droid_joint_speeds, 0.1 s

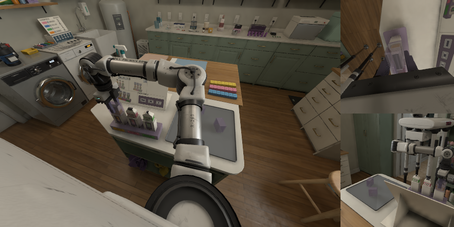R joints -8 106 -87 93 -73 92 5, 530 442 154, 0 -1 -100, 99 13 -1, 37. Torso joints 632. Base. Camera 244 29 563, 63 24 -74, 36 -93 0

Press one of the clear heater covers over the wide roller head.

[0.00, 0.00, 0.00, 0.00, 0.00, 0.00, 0.01, 0.45, 0.000, 0.000, 0.000, 0.00]
